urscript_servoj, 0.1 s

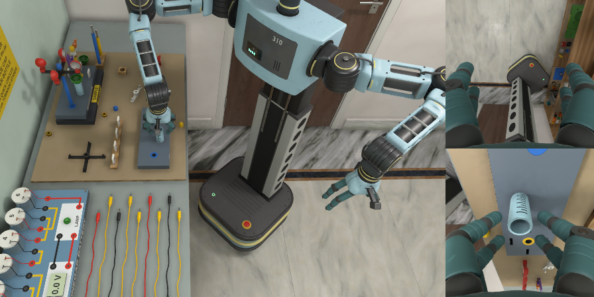R joints 89 42 -117 105 -96 75 -74, 400 -203 86, -13 -16 -98, 75 -66 1, 43, tips 19 -30 131, 19 30 131, -19 29 131, -19 -29 131. L joints 75 124 -80 131 -85 83 -33, 252 470 239, 0 0 -100, 77 -64 0, 112, tips 19 66 131, 19 -66 131, -19 -66 131, -19 66 131. Torso joints 821. Base. Camera 941 525 1139, -48 -38 -79, -70 71 8
servoj([1.5549, 0.7356, -2.0496, 1.8395, -1.6711, 1.3074, -1.2949]) # right
rq_move(156) # right
set_thumb([0.019, -0.030, 0.131]) # right
set_index([0.019, 0.030, 0.131]) # right
set_middle([-0.019, 0.029, 0.131]) # right
set_ring([-0.019, -0.029, 0.131]) # right
servoj([1.3119, 2.1601, -1.4018, 2.2779, -1.4887, 1.4404, -0.5751]) # left
rq_move(0) # left
set_thumb([0.019, 0.066, 0.131]) # left
set_index([0.019, -0.066, 0.131]) # left
set_middle([-0.019, -0.066, 0.131]) # left
set_ring([-0.019, 0.066, 0.131]) # left
set_torso([0.821])
set_base([0.000, 0.000, 0.0000])

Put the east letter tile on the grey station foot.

servoj([1.5844, 0.7564, -2.0370, 1.8680, -1.6521, 1.3357, -1.2974]) # right
rq_move(157) # right
set_ring([-0.019, -0.030, 0.131]) # right
set_base([0.000, 0.000, -0.0001])
